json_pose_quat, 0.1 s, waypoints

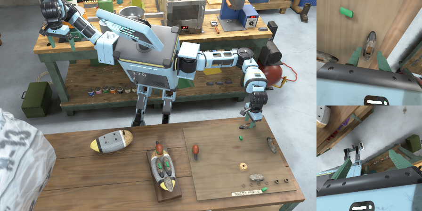R 308 -392 444, 0 0 -100, 0 -100 0, 110. L 231 662 46, 0 0 -100, -88 -48 0, 46. Base. Camera 1264 416 1221, -65 -19 -74, -27 96 -1
{"right": {"position": [0.308, -0.392, 0.444], "rotation": [0.000, -1.000, -0.001, 0.001], "gripper": 0.110}, "left": {"position": [0.231, 0.662, 0.046], "rotation": [0.000, -0.861, 0.508, 0.001], "gripper": 0.046}, "base": [0.000, 0.000, 0.000]}

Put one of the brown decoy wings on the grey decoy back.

{"right": {"rotation": [0.000, -1.000, 0.000, 0.000]}, "left": {"position": [0.231, 0.662, 0.026], "rotation": [0.001, -0.864, 0.503, 0.004]}}
